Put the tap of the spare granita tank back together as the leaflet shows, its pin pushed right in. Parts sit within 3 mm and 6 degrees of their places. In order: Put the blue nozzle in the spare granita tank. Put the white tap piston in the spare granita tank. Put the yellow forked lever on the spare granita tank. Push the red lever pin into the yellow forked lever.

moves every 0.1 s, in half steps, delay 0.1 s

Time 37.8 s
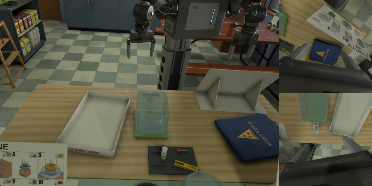C535 R509614494500600500404500470110e477521542 L636608495500600500596500529110e661513554

hold
B501500497
B503500491
R500500500 L500500500 B505500482
B507500472
L497500499 B510500463
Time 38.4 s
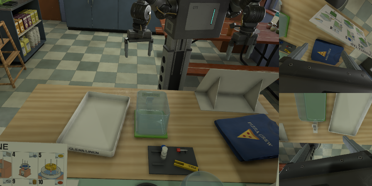C535 R503614496500600500403500475110e473521546 L630608491500600500597500525110e658513549

R496500502 L496500500 B513499455
B515499448
R498500501 B517499441
B518499436
R498500501 B520499431
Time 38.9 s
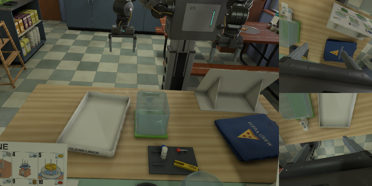C535 R480614511500600500400500496110e461521566 L603608479500600500600500504110e643513530

L498500501 B521499427
B522498423
L498500501 B522498420
R499500503 B523498420
B523498421
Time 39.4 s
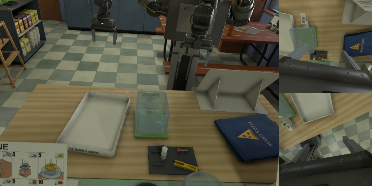C535 R453614538500600500403500526110e452521597 L561608472500600500597500474110e614513509

B522498422
B522498423
B521498429
B519498432
B518499436
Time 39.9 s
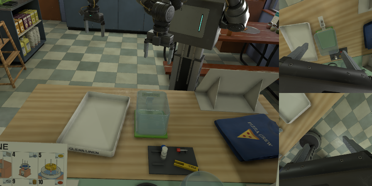C535 R437614571500600500415500552110e452521628 L521609477500600500585500448110e583513497

R502498499 B516499443
B515499448
B512499456
R502500499 L504500498 B510499464
R502500499 B508499473
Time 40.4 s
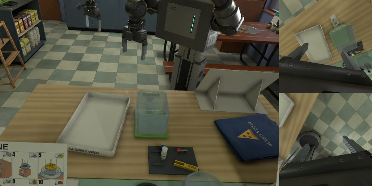C535 R431614594500600500426500567110e457521647 L497609486500600500574500433110e561513494

L504498498 B505499483
R502498495 L503498497 B502499492
R503498497
hold
hold
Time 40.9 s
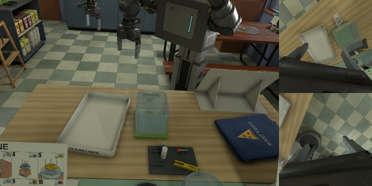C535 R431614597500600500428500569110e458521649 L494608487500600500572500431110e558513494

hold
hold
hold
hold
L509508487500484500500
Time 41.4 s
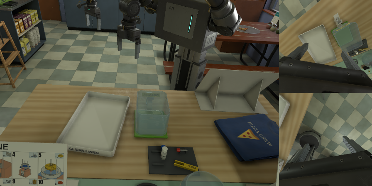C535 R431614598500600500428500569110e458521649 L494608488500600500572500431110e558513494

L518516472500464500460
L527526457500446500460
L531530447500434500460e519524435
L535534442500428500500e523532424
L537536442500426500500e526540416
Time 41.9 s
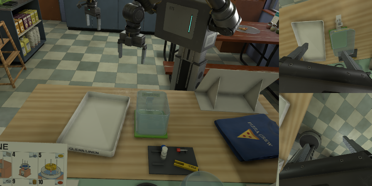C535 R431614598500600500428500569110e458521649 L500615477500600500596500471096e561518481

L537536442500426500460e528548415
L537534442500424500461e528550421
L538534443500426500500e530550430
L538534443499426498500e531548438
L538536443499426498500
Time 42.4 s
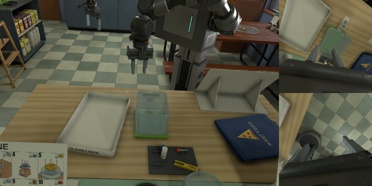C535 R431614598500600500428500569110e458521649 L509624462500600500593500536042e569530462

L537536442500426500500
L535534442498426501500
L537534442498424501500
L537536442500424500500
L537536442500424500500
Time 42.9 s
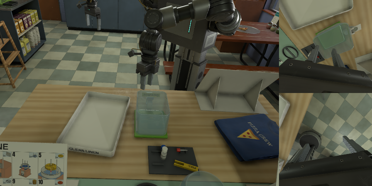C535 R431614598500600500428500569110e458521649 L519633448500600500551500586042e577540450

L535536442500426500500
L535534442500426500500
L536534444500426500500
L538536443499426498500
L538536443500426500500
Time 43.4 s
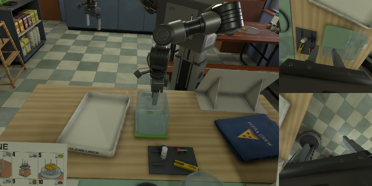C535 R431614598500600500428500569110e458521649 L528642433500600501488499599042e585550443

L537538442498426501500
L537544442500424500500
L535550442500426500500e521538484
L533554448500432500500e516542486
L528558455497442499500
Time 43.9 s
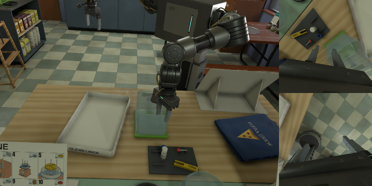C535 R431614598500600500428500569110e458521649 L537653419500600501431499572042e591560438

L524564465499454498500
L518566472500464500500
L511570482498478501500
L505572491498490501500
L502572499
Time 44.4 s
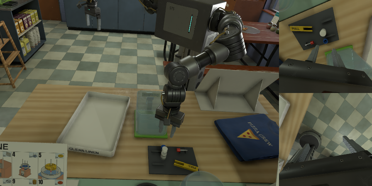C535 R431614598500600500428500569110e458521649 L541670412500600500414500550042e590573437

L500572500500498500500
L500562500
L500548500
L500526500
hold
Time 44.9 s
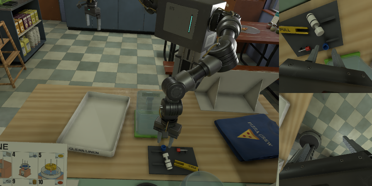C535 R431614598500600500428500569110e458521649 L541684412500600501413500549042e587583438

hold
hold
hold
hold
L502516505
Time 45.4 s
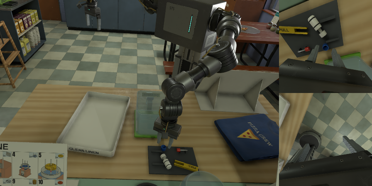C535 R431614598500600500428500569110e458521649 L541684413500600500413500550042e587583438

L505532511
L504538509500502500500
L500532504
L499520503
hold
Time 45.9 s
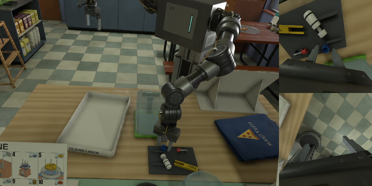C535 R431614598500600500428500569110e458521649 L541692414500600500414500550042e587588439

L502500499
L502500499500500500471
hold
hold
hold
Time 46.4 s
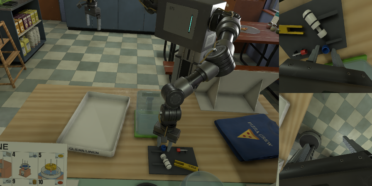C535 R431614598500600500428500569110e458521649 L541692414500600500414500550025e587588439

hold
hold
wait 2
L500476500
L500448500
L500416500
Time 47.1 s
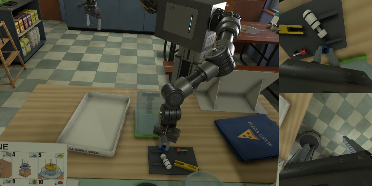C535 R431614598500600500428500569110e458521649 L541689414500600500414500550022e588585438

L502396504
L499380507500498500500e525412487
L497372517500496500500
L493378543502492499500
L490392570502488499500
